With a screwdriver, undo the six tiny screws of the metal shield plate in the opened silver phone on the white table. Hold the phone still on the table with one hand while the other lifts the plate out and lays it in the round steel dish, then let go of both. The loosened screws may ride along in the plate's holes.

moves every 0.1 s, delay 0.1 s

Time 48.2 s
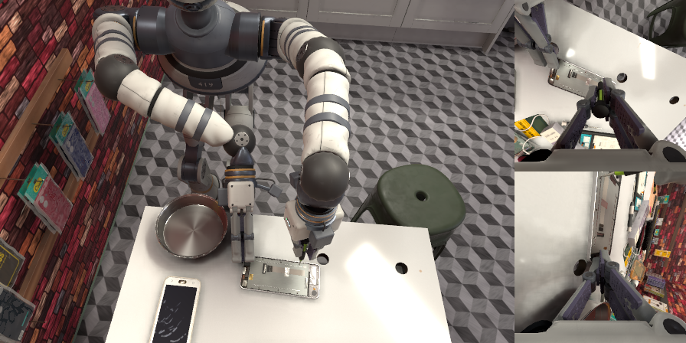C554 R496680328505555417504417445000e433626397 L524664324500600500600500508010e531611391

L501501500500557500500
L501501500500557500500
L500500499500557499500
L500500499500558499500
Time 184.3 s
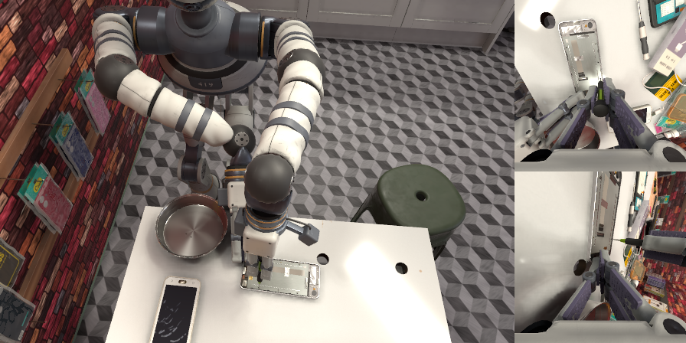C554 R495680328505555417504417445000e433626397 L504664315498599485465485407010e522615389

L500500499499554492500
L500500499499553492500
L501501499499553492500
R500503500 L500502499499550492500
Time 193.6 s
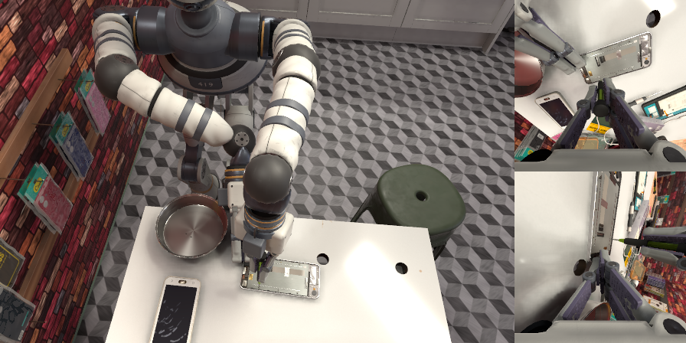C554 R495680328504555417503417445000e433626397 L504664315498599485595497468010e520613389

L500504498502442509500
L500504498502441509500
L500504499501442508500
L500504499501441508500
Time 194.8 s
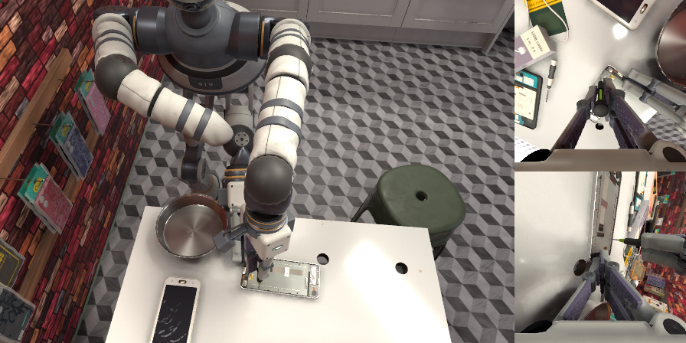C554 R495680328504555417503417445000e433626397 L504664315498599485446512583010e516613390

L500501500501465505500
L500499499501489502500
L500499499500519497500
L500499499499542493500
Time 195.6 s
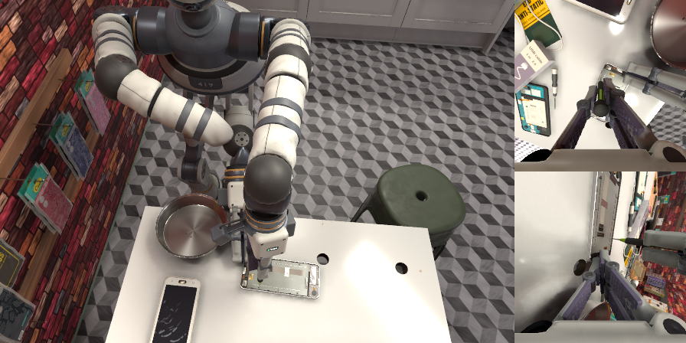C554 R495680328504556417504417445000e433626397 L504664314498599485483515597010e516613390

L500501500499557491500
L500501500499557491500
L499501500499557491500
L499501500499557492500
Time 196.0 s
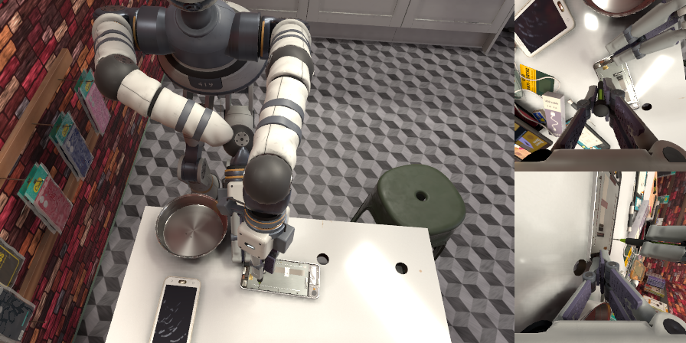C554 R495680328505555417504417445000e433626397 L504664315498599485569512571010e517613389

L500500500499556492500
L500501500499556491500
L500500500499556491500
L500500500499557491500
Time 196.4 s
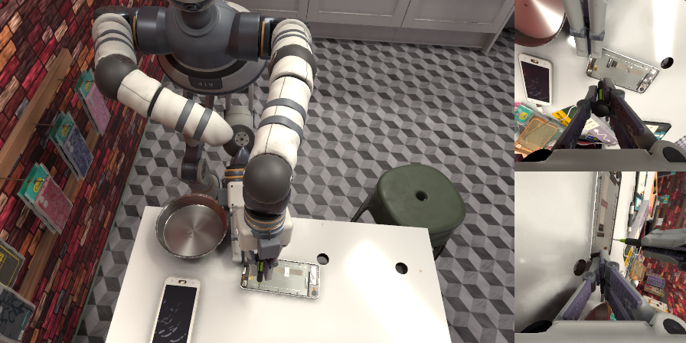C554 R495680328505555417504417445000e433626397 L504664315498599485599503510010e518613389

L500500500499558491500
L500501500499557492500
L501500500499556492500
L501501500499557491500e507502499
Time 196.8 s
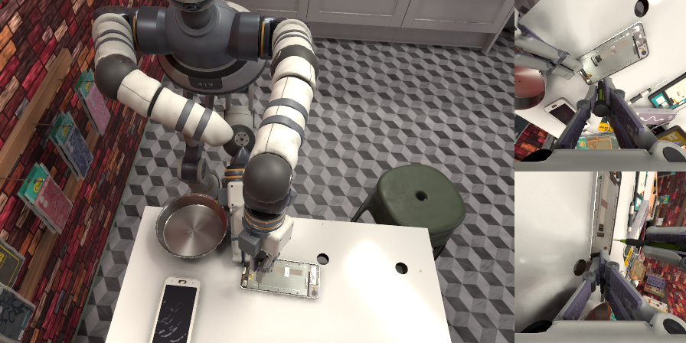C554 R495680328505555417503417445000e433626397 L504664315498599485575492434010e519613389

L500500500499557491500
L500501500499557491500
L501500500499557491500
L501500499499557492500
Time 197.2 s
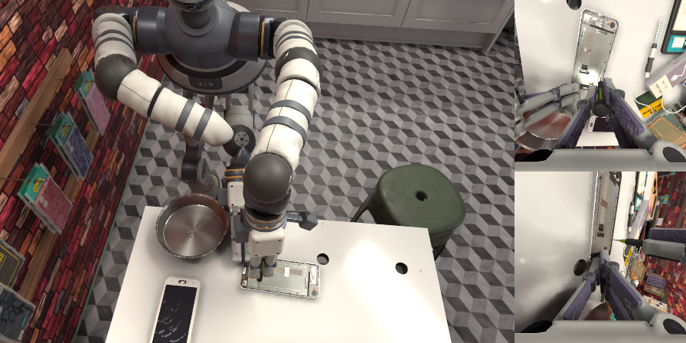C554 R495680328505555417504417445000e433626397 L504664315498599485502485401010e521614389

L501500499499557492500
L500501499499557491500
L500501499498556491500
L500501499499556491500
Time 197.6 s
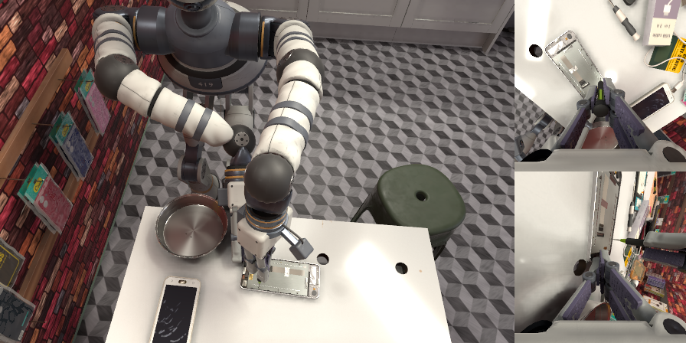C554 R495680328505555417504417445000e433626397 L504664315498599485429488431010e522615389

L501500499499557492500
L500501499499554492500
L500502499499534495500
L500503499500514498500
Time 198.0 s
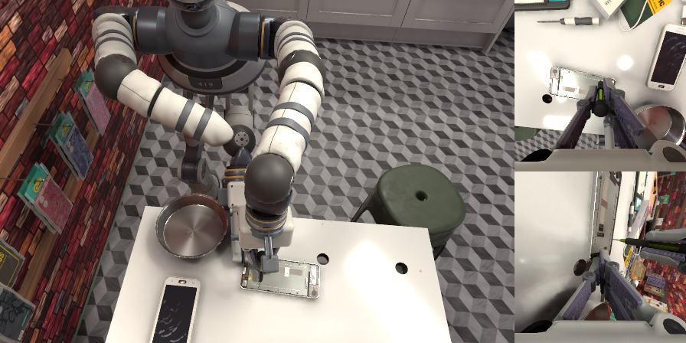C554 R495680328505555417504417445000e433626397 L504664315498599485400498500010e523616388

L500503499
L500504500
L500504500500500500500
hold
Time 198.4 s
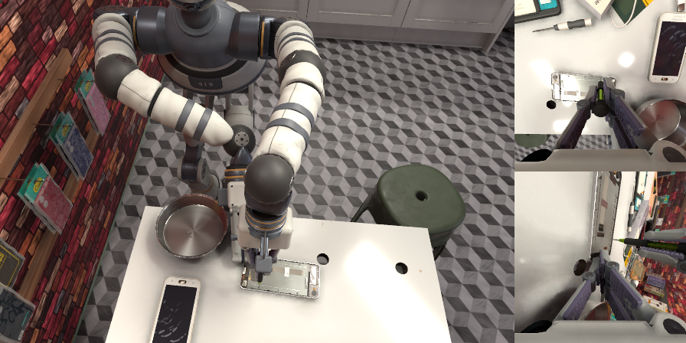C554 R495680328505555417503417445000e433626397 L504664315498599484400499505010e523615388

hold
L500504500501477503500
L500504500502454506500
L500504500502444508500
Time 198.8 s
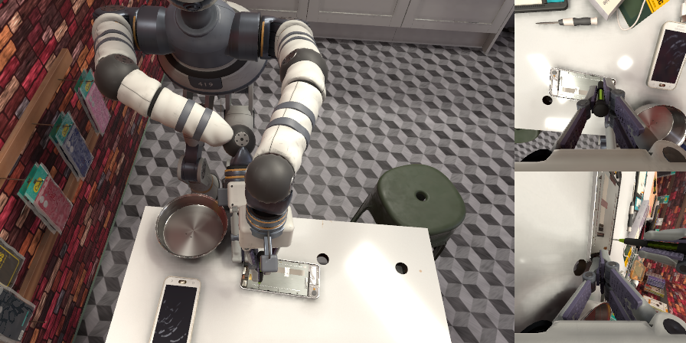C554 R495680328505555417503417445000e433626397 L504664315498599484403494476010e523615389

L500504500502442509500
L500504500502442509500
L499504500502442508500e499502500
L499504500502442508500
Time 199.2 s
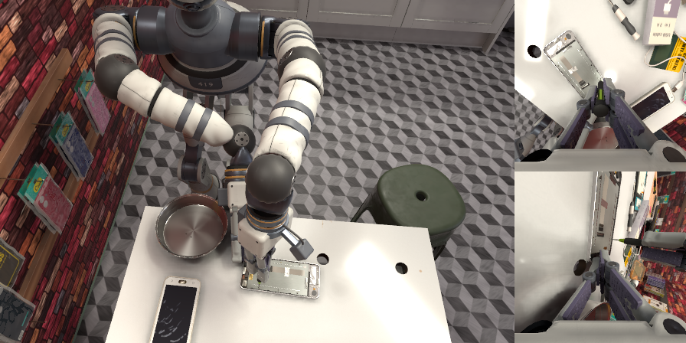C554 R495680328505555417503417445000e433626397 L504664315498599485444486419010e522614389

L500504500502443509500
L500504500502442509500
L499504499502442508500
L499504499502441508500
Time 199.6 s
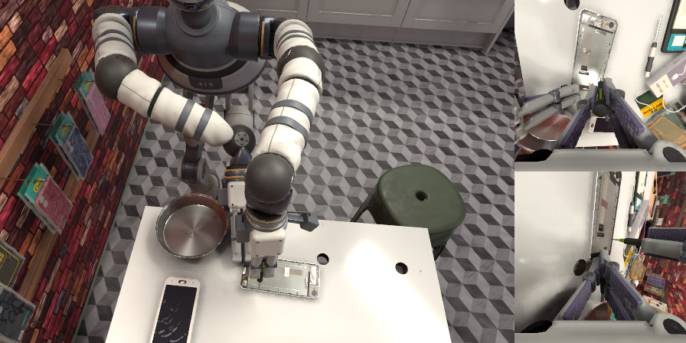C554 R495680328505555417503417445000e433626397 L504664315498599485531486406010e521614389

L499504499502442509500
L500504499501442509500
L499504499501441509500
L499504499502441509500
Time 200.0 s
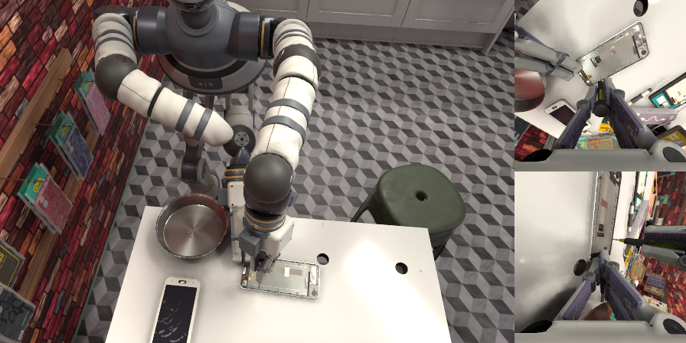C554 R495680328504555417503417445000e433626397 L504664315498599484586494450010e520613389

L500504498502442509500
L500504498502442509500
L500504499501443508500
L500504499501442508500
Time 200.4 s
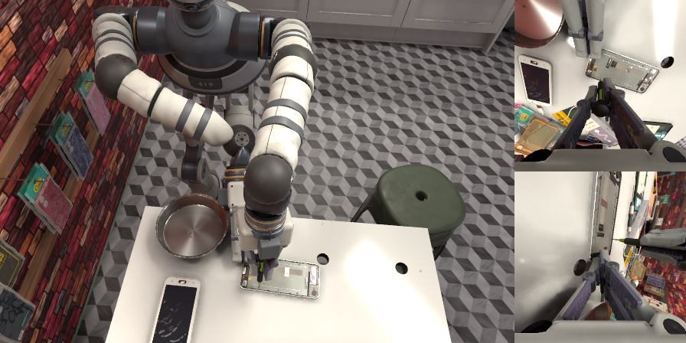C554 R495680328504555417503417445000e433626397 L504664315498599485596506528010e518613389

L500504499502442509500
L501504498502442509500
L501504499502442509500
L501504499501441509500
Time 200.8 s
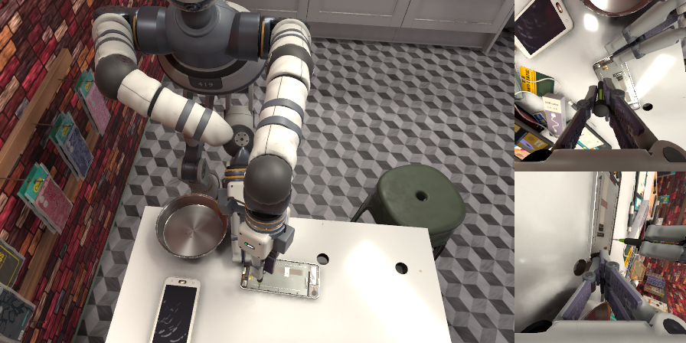C554 R495680328504555417503417445000e433626397 L504664315498599485535515593010e516613390

L501504499501442508500
L501504499502441508500
L501504499502441509500e499502499
L501504500502441509500
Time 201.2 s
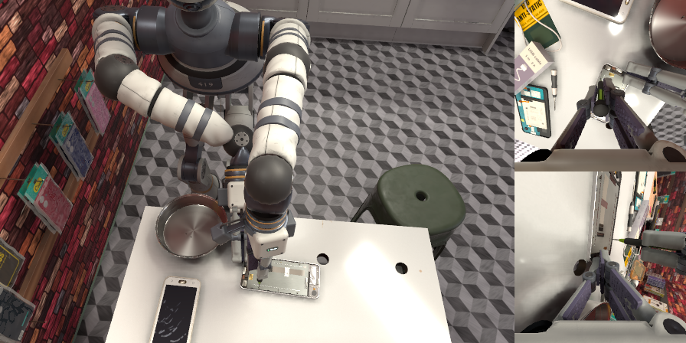C554 R495680328504555417503417445000e433626397 L504664315498599485464513592010e515613390

L501504500501446508500
L500501500501465504500
L500499499501489501500
L500499499500519497500
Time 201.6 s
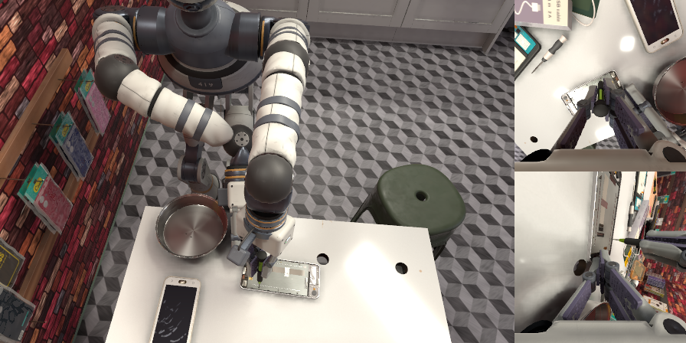C554 R495680328504555417503417445000e433626397 L504664315498599485417507555010e515612390

L500499499499542494500
R500503500 L500499499499554492500
L499500499499557491500
R500504500 L499501500499557491500
